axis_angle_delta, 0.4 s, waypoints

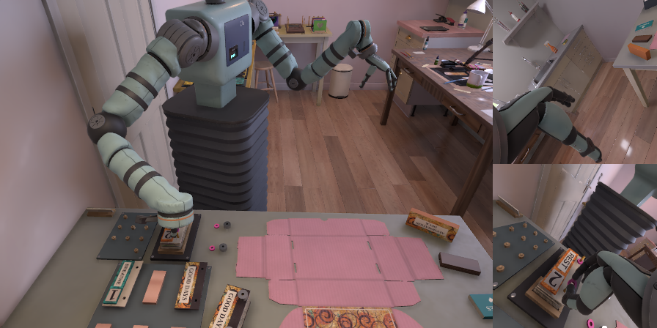R 96 -509 894, -20 -7 -98, -34 94 0, 5, tips 15 26 91, 15 49 92, 6 37 56. L 525 183 1116, 0 0 -100, -100 0 0, 81, tips 13 10 103, 18 -89 104, 3 -90 105. Base. Camera 526 -971 1519, -34 75 -57, 92 40 -3

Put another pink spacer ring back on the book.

right position: 0.0 0.1 -0.8; gripper: 0.0; thumb: 0.1 0.4 -0.2; index: 0.1 -0.4 -0.2; middle: 0.0 0.0 0.0
left position: 0.0 0.0 0.0
base: 0.0 0.0 0.0
